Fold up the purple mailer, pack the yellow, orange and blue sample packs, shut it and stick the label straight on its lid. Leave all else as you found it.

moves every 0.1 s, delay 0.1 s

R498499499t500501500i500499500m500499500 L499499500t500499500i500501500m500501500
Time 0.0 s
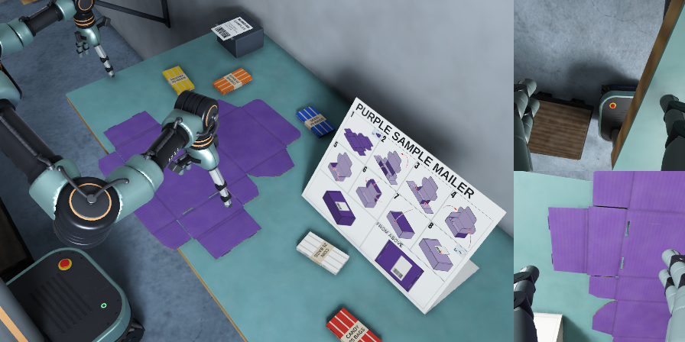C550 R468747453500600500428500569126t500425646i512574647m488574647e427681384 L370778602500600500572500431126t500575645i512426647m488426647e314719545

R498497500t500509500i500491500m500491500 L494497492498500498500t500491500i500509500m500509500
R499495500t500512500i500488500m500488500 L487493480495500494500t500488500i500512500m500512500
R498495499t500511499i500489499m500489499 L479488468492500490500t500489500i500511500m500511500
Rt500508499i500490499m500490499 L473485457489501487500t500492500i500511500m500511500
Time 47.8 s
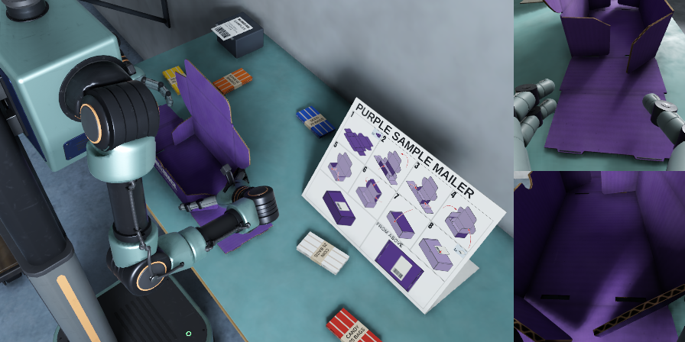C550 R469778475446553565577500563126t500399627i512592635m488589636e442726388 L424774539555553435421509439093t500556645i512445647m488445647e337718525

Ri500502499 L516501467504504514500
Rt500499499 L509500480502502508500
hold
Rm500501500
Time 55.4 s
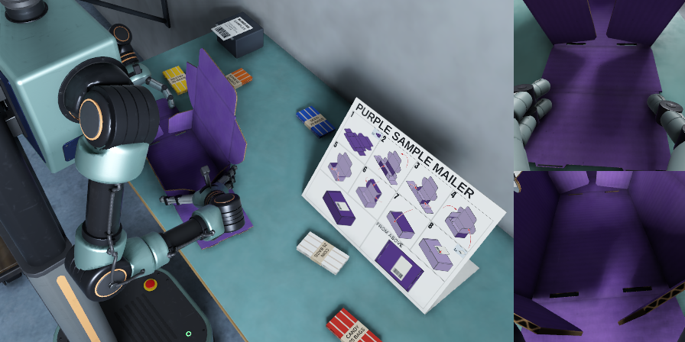C550 R459777476462553576589500545126t500402630i512603628m488590636e424722384 L421778546543561433413507451104t500561645i512441646m488440646e344718531

Rt500507506i500497503m500498501
R499499501t500509507i500497502m500499500 Lm500499501
hold
Rt500504503m500498501
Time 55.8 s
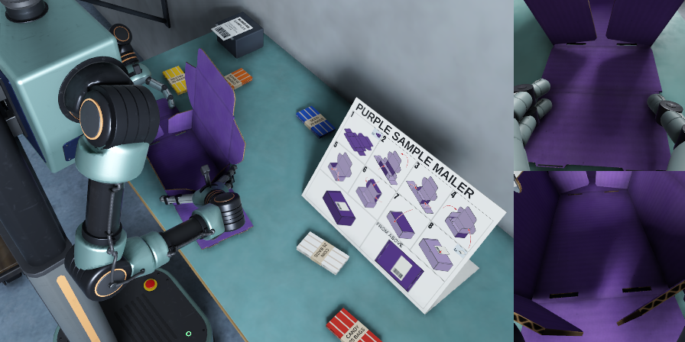C550 R459777476462553576589500545126t500404630i512601629m488589637e424722383 L421778546543561433413507451104t500561645i512441646m488440646e344718531

Rt500503502i500499501m500496502
Rt500503502m500495503
hold
hold
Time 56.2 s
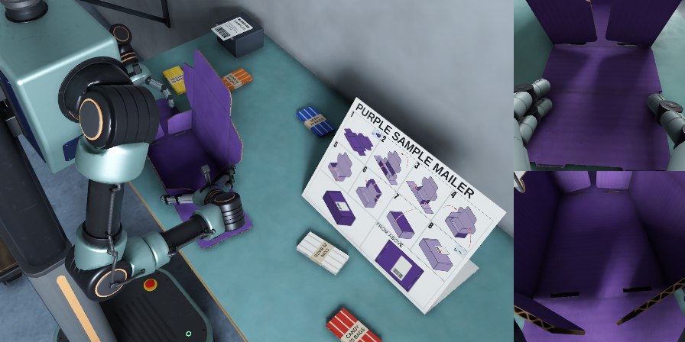C550 R459777476462553576589500545126t500406632i512600630m488589637e424722383 L421778546543561433413507451104t500561645i512441646m488440647e344718531

hold
Lm500499500
hold
Lt500500501
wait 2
L499501500
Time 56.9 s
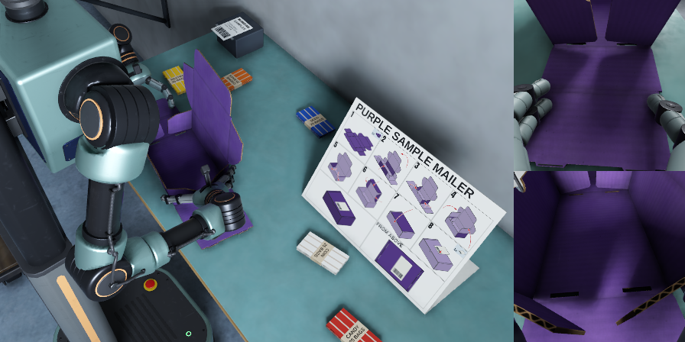C550 R459777476462553576589500545126t500406632i512600630m488588637e424722383 L421778546543561433413507451104t500561646i512441646m488440647e344718531

L499495500m500498499
Rt500502501i500498502 L500489500
Rt500502502i500497502m500496502 L499485500500500499500t500496499i500504500m500503499
R500499498t500502502i500497502 L498489501499499497500m500506500
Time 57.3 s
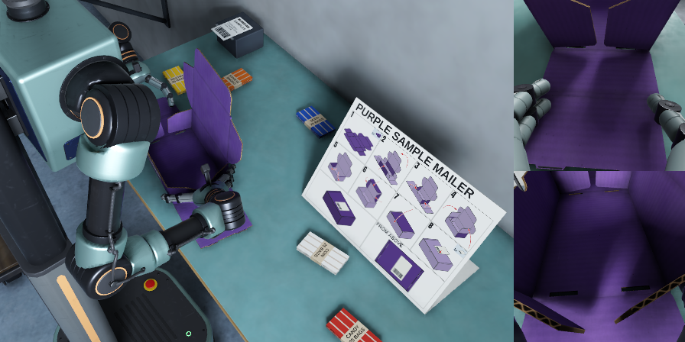C550 R459777477462553576589500545126t500407632i512599631m488587638e424722384 L421776546543562434413507451104t500561646i512441646m488439646e342718531

Rt500503502i500497502m500495502 L497493503498498494500t500496499i500504500
R503500496500498500500t500505503i500497502m500495503 L495496505496496492500t500499500i500503500m500504501
R506500494500496500500t500505503i500496502m500495503 L493497508495496491500t500492501i500508501m500508501
R509499491500495500500t500505503i500496502m500494503 L493497509495496490500t500501500i500502500m500502500
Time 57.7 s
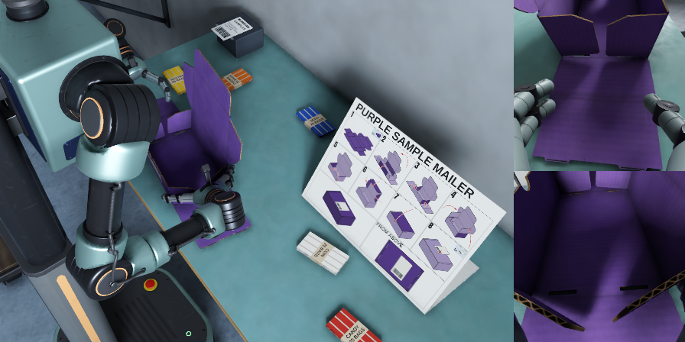C550 R460777477461553575589500546126t500408634i512596633m488585639e425723383 L419773548549556433416512447095t500557645i512445646m488444646e338715533

R511500489500494500500t500505504i500496503m500493504 L494497508495495490500t500501500i500498500m500499500
R511500488500493500500t500506504i500496503m500492504 L494498508496495490500
R511500489501493500500t500507504i500495503m500491504 L494499507496495490500
R509500490501494500500t500508504i500494503m500490505 L494500507495495490500
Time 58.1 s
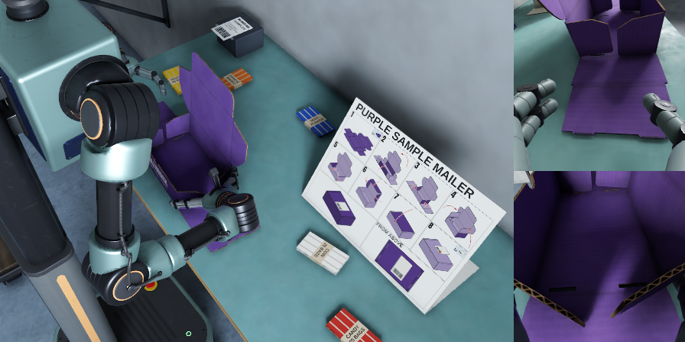C550 R464777473455553571584500554126t500411636i512592636m488583641e433723381 L417772552561543433422520441093t500556646i512446647m488446647e336713534

R507500492500495500500t500510505i500492503m500487506 L494501507495496490500
R504501495t500510505i500493503m500486506 L496501506496496492500
R501503498t500510505m500486506 L497501504498497494500
Rt500510506i500496502m500485506 L498501502
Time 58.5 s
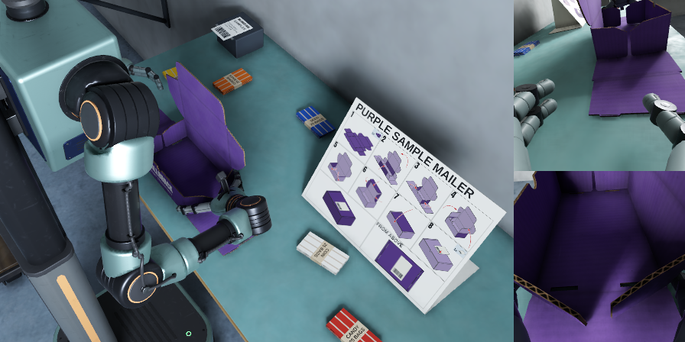C550 R467777470450553568581500559126t500414637i512584639m488582642e439724380 L415772556571529435429526434094t500556646i512445647m488446647e338714535

Rt500511506i500495503m500484506 L499500500500500499500
Rt500512506i500493503
Rt500513506i500492504m500483507
L501501500499500500500
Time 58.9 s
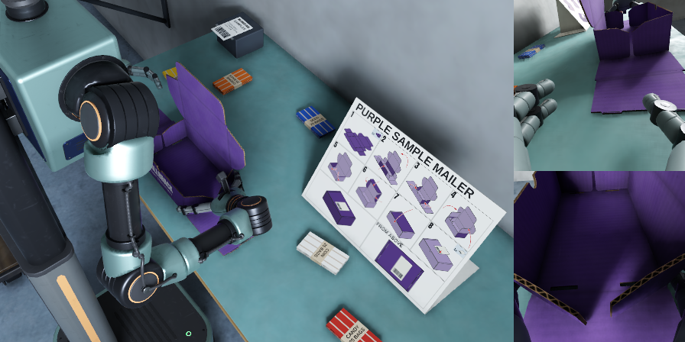C550 R467777470449553568580500559126t500413638i512583640m488582642e439724380 L414772556572526436431528433094t500556646i512445647m488446647e339714535

L502507502497503498500
Rt500512506i500491504 L504515503496505497500
L506515502495505497500
L504509499497504498500
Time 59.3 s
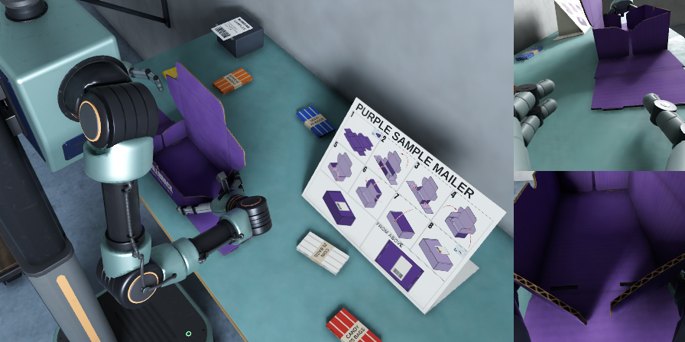C550 R467777470450553568580500559126t500414638i512583640m488582642e439724380 L415775557571522433429527435094t500556646i512445647m488446647e348716538

Ri500490504 L503505496499502499500
L504502493
L505501492
L504498494
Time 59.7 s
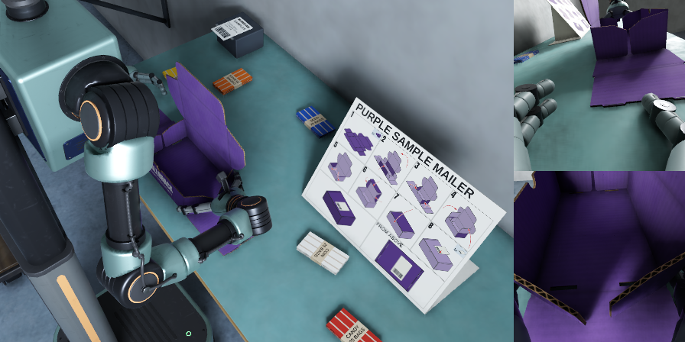C550 R467777470450553568581500559126t500413637i512582640m488581642e439724380 L416778557568517429427526436092t500555646i512445647m488446647e356717540

Rt500511506i500490505m500485506 L504495495t500502500
R499502500500500500500 L503493495500499499500
Ri500489505 L503491495
L504488495t500499500
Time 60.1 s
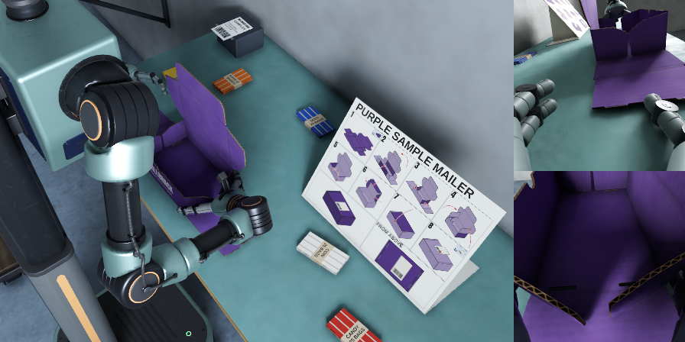C550 R468777469450553568580500560126t500412637i512581641m488581643e440724379 L417776556567518428427526438095t500558645i512445647m488446647e354717539

Rt500513507i500488505 L504484493t500498500
L506480491
L508478489495497504500t500495501i500502500m500501500
L509481488486494514500t500492501i500505500m500504500
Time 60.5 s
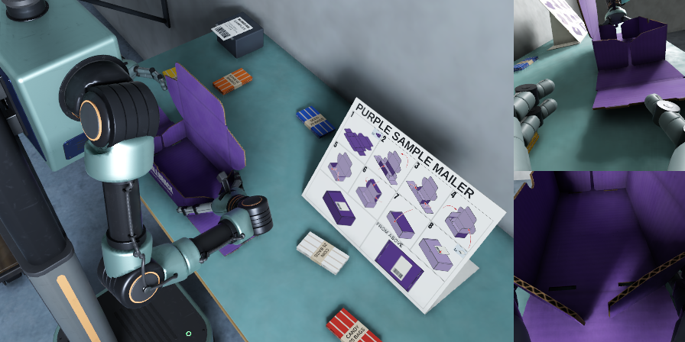C550 R468777469450553568580500560126t500411637i512581641m488580643e440724379 L418770555567518428426526438096t500558645i512445647m488446647e347717537

Ri500487505 L508486486479491523500t500488501i500508500m500507500
L507489484477491525500t500499500i500499500m500499500
L506490482477491526500t500501500i500501500m500501500
L505490479477491526500t500502500i500498500m500499500
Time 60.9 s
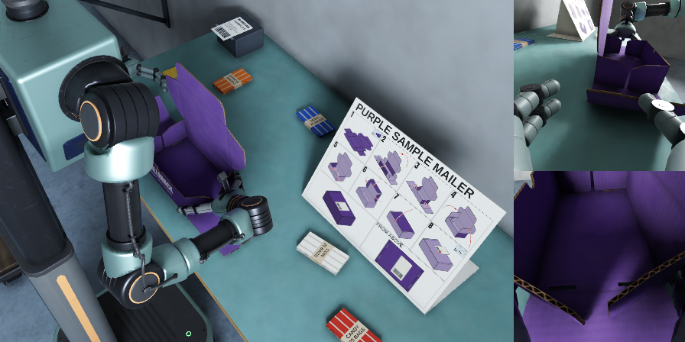C550 R468777469450553568580500559126t500411637i512580641m488580643e440724380 L421764550568520429430487430084t500551645i512450647m488450647e340716533

L504491475477491525500i500501500
L504491472478490525500t500494500i500506500m500505500
L503493477483492521500t500489500i500510500m500509500
L501496487491496511500t500499500i500499500m500501500
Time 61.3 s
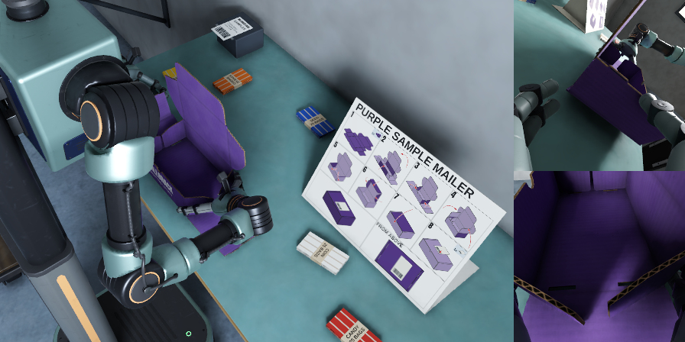C550 R468777469450553568580500560126t500411637i512580641m488580643e440724380 L423760540569523431454440434084t500551645i512450647m488450647e332714528

Lt500504500i500496500m500497500
Lt500506500
Lt500505500
hold
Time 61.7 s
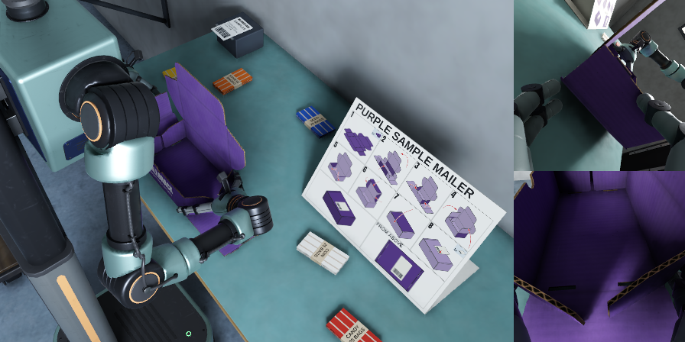C550 R468777469450553568580500560126t500411637i512580641m488580643e440724380 L423759537569524432463431438082t500550645i512451647m488451647e330714526

Ri500487505m500488505
hold
L501498493498498503500t500498500i500501500m500501500
L502496481491495510500
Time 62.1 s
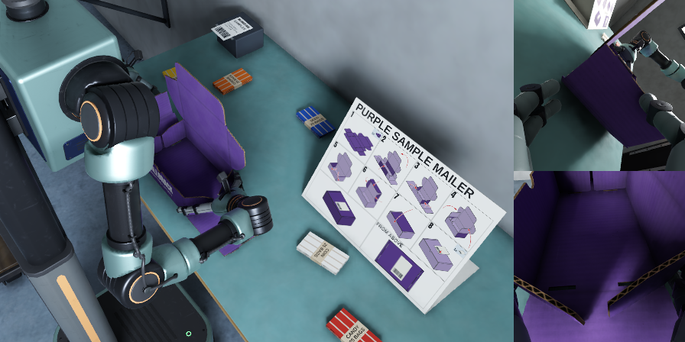C550 R468777469450553568580500560126t500411637i512580641m488580643e440724380 L423759537569524432462431438085t500552646i512450647m488450647e330714526

L505495471489493515500t500496500
L509494468493494513500t500492500i500505500m500505500
L512494470498494510500t500485499i500511500m500511500
L515494472503494509500t500476497i500518499m500518499
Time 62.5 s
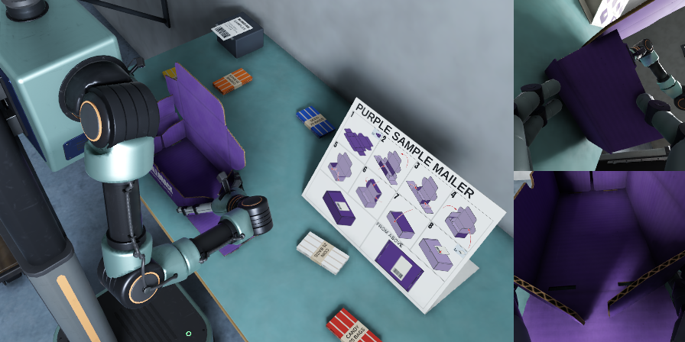C550 R468777469450553568580500560126t500411637i512580641m488580643e440724380 L426757526570528434480419445079t500548645i512452647m488452647e325713520

L515497473507493509500i500515499
L513501476510493508500t500510501i500495500m500495500
L511504480511493508500t500518502i500491500m500491500
Rm500489504 L508506486510494507500t500520502m500491501
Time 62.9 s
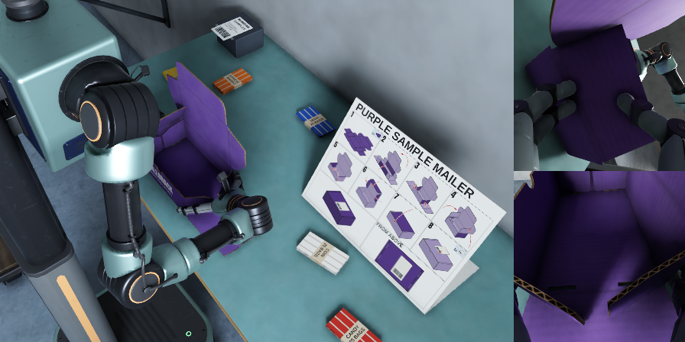C550 R468777469450553568580500560126t500411637i512580641m488580643e440724380 L432757515572542445497422437046t500529644i512466646m488466646e324714508

L506512490512494507500t500512500i500492501m500497500
R498503500 L507518491519494507500i500490502
L507521491523494507500t500498500i500496503m500502500
L505520493520497506500t500494500i500494504
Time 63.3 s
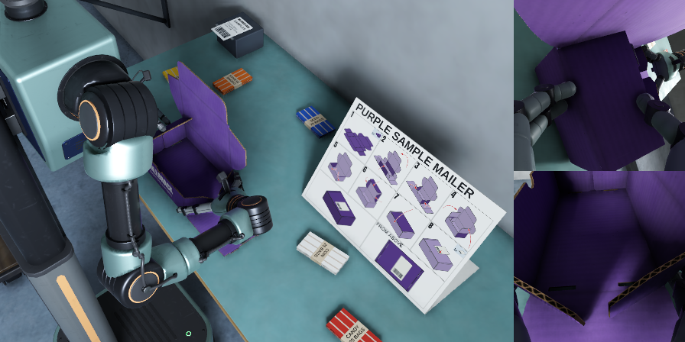C550 R468777469450553568580500560126t500411637i512580641m488580643e440723379 L435759512573559464511439422070t500551645i512469643m488458647e326716491

L504520495514500504500t500492500m500504500
L504520496509501503500t500493500i500491505
L503519496506502502500m500504500
L504519495504503502500t500494500
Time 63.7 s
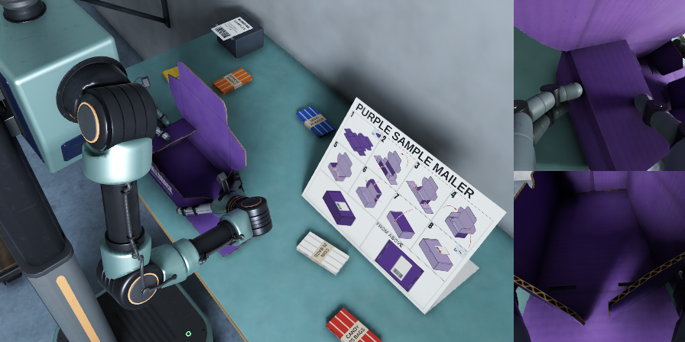C550 R467777469450553568581500559126t500411637i512580641m488580643e440724380 L436762512572568486517463409061t500547645i512475641m488461647e333714471

L503520495503503502500m500503500
Rm500490504 L503521495501503502500t500495500
L503521496500503502500t500495500
Lt500495500
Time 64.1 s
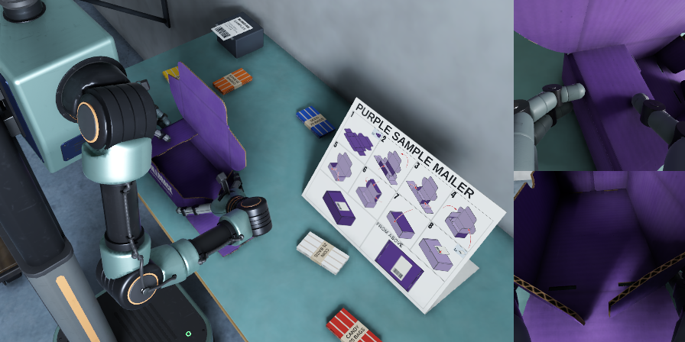C550 R467777469450553568581500559126t500411637i512580641m488580643e440724380 L436763513573568493516472405056t500544645i512478639m488464647e335713465

Lt500495500
Lt500495500
Lt500495500
L501516494491502504500i500494507m500504499
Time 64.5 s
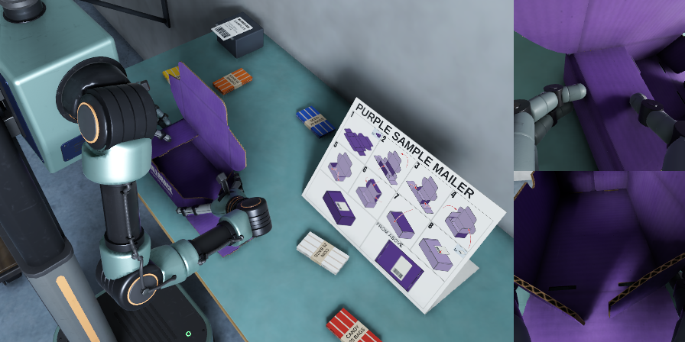C550 R467777469450553569581500559126t500411637i512580641m488581643e440724379 L436763513573568493516474405053t500541645i512479639m488464647e335713465

L500509493479502504500t500494499i500495507m500505499
Rt500508505i500492504m500494503 L499505494474503504500
Rt500501501i500499501m500499501 L499507494482503503500
Rt500500499i500501500m500501500 Lt500499500
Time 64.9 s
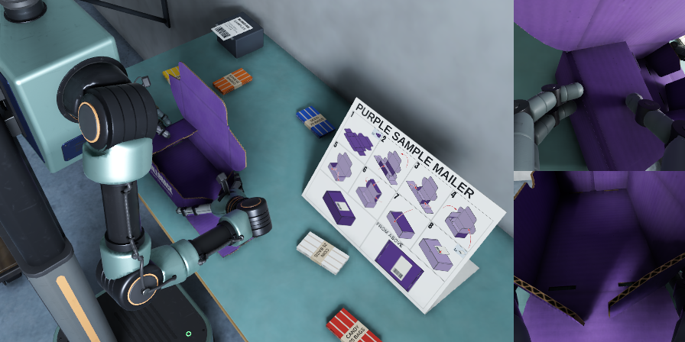C550 R467777469450553569581500559126t500411636i512580641m488581643e440723379 L436761512573566480516456412048t500537645i512476642m488468646e331716477

L500511492t500501500i500496504m500499500
Rt500502501 Lt500502500m500498500
Rm500499500 Lt500502501i500494505
Rt500501500i500503499m500496502 L499510495t500502501i500493505m500498501
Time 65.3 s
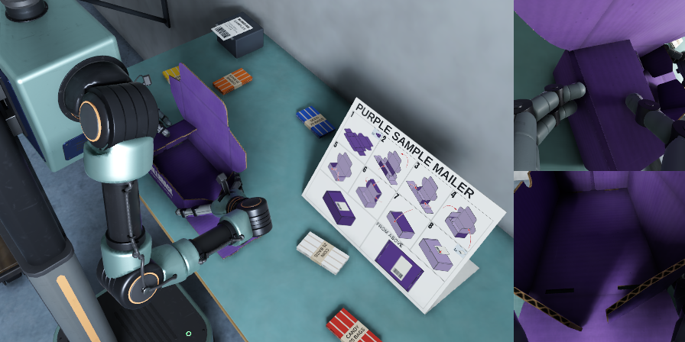C550 R467778469450553568580500559126t500408634i512584640m488582642e439724379 L436761512572565477516451414047t500537645i512478642m488468646e330716479

Rt500504502i500500501m500493503 Lt500502501
Rt500507504i500496502m500491503 Lt500502500i500492504
Rt500511506i500490504m500489504 L499507495497502503500m500499500
Rt500512507i500490504m500490504 L499500498495501503500t500501500i500489504m500499500
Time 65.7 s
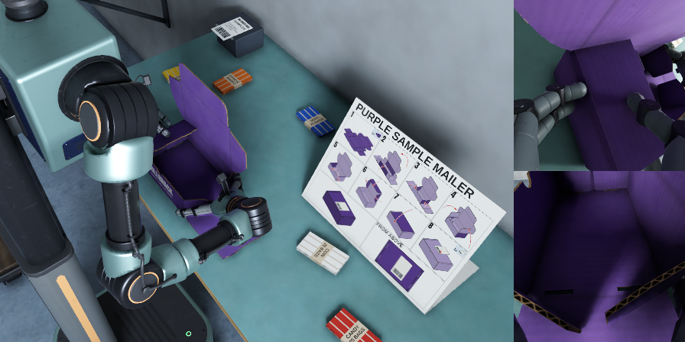C550 R467778469450553568580500559126t500408633i512585640m488580643e439724380 L436761512572565476516451414050t500539646i512479642m488466647e330716480

Rt500514508i500491504m500489505 L498494500493499503500t500499500i500486504m500498500
Rt500516509i500490505m500486506 L498491501493496504500i500486503m500497500
Ri500491504 L498491500494494504500t500498500m500498500
Rt500514508i500492504m500487505 L498494499494494503500
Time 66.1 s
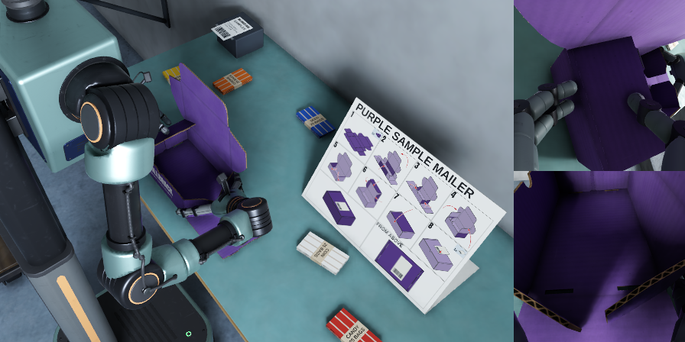C550 R467778469450553568580500559126t500409634i512582641m488580643e439724380 L435759512570566474520446418057t500539645i512467647m488464647e329716483

R499500500t500511506i500494503m500489504 L498499498493495502500t500502500i500496500m500497500
Rt500510505i500496502m500491503 L498504497491497501500
Rt500508505i500496502m500492503 L498507497492500499500t500505500i500495500m500494500
Ri500496502 L499509499496503498500t500505500i500496500m500496500
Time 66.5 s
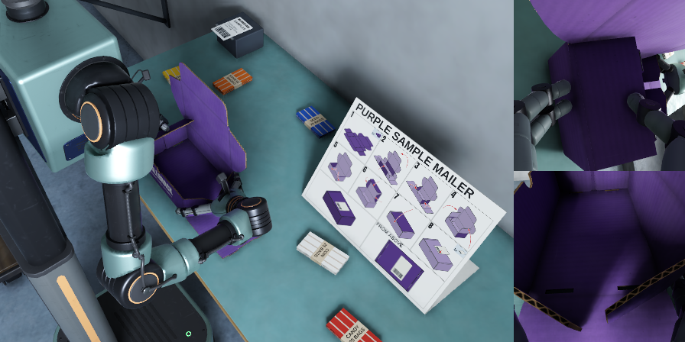C550 R467778469450553568580500559126t500409634i512582640m488580643e439724380 L435758511570566472528438427061t500540645i512462647m488462647e328716484

Rt500510506i500494503m500490504 L500508499500506496500t500507500i500495500m500495500
Rm500491504 L502506499505509495500t500506500i500496500
Rt500509506i500495503 L502504499507508495500t500505500m500497500
Rt500509505m500492504 L501502499
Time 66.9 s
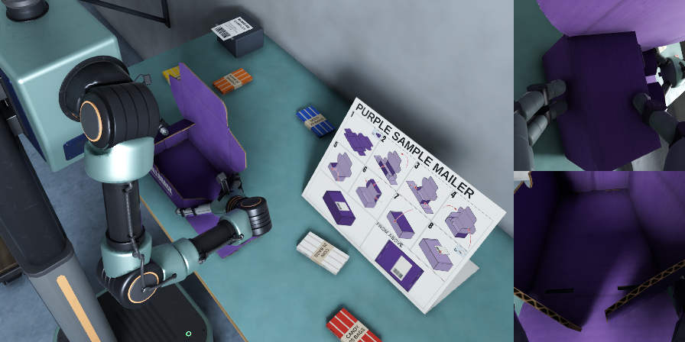C550 R467778469449553568580500559126t500409634i512583640m488580643e439724380 L435761511571562465518437425073t500547645i512456647m488457647e328716488

Ri500496502m500493503 L500501499
Rt500507504i500497502m500494503
Rt500505503i500497501m500495502 L500500500t500499500
hold
Rm500495502 Lt500497500i500501500m500501500
Rt500506504i500497502m500494503 L502506500504502499500t500495500i500502500m500503500
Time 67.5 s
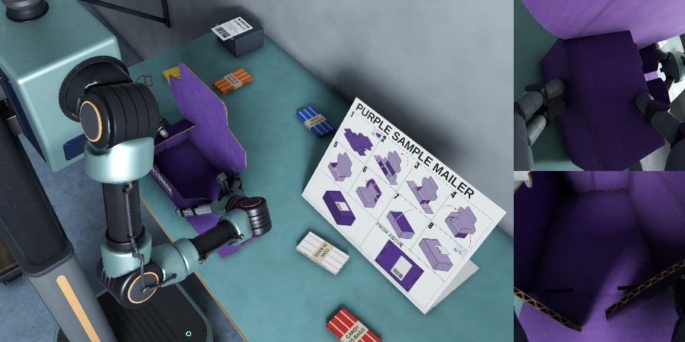C550 R467778469450553568581500559126t500408634i512583640m488580643e439724380 L435761510571561465515439422077t500549645i512455647m488455647e328717487

Rt500508505i500495503m500492504 L505513499509503499500t500489500i500507500m500507500
Rt500509505i500494503 L505513499511501499500t500482499i500513499m500513499
Rt500508504i500495502m500493503 L502508500510500500500t500477497i500517498m500517498
Rt500506504i500496502m500494503 L501505499509500500500t500486498i500511499m500510499
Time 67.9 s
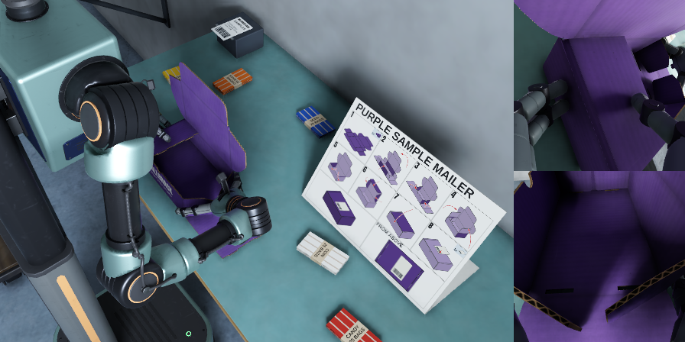C550 R467778469450553568581500559126t500409634i512583640m488581643e439724380 L437765511571563470512447416063t500541645i512460646m488461646e332717482

Ri500497502 L501503499508500500500t500491498i500510499m500509499
Rt500507505i500495503m500492503 L501503499507499500500t500499500i500503500m500502500
Ri500495503m500493503 L501503499506500500500t500505501i500497500m500496500
Rt500505503i500497502m500495502 L501502499504500500500t500506501i500495500m500494500
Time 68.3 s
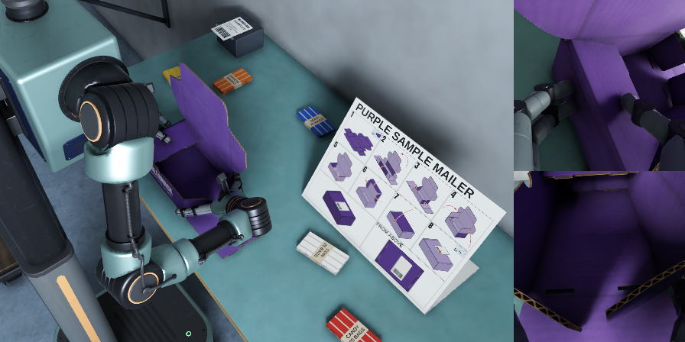C550 R467778469450553568581500559126t500408634i512584640m488581643e439724380 L437767511571567479513458410048t500532644i512465646m488468646e334716475

Rt500504502i500498501m500497501 L501502499t500506500
Rt500503501i500499500m500498501 Lt500503500
Rt500503502i500498501
Rt500506504i500495503m500495503 Lt500501501i500502501m500500501
